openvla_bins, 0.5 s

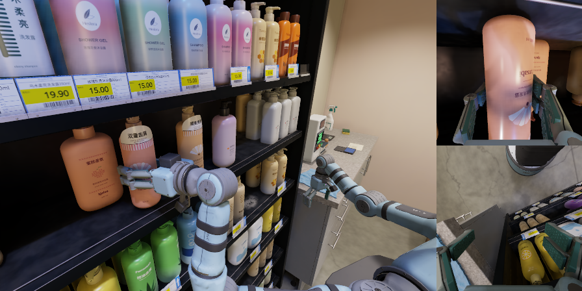R 498 286 1045, 1 92 38, -93 15 -34, 120. L -194 56 509, -84 -8 54, -54 33 -78, 70. Camera 1598, -1 -92 -39

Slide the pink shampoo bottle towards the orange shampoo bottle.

128 128 128 128 128 128 255 129 133 131 128 128 128 128
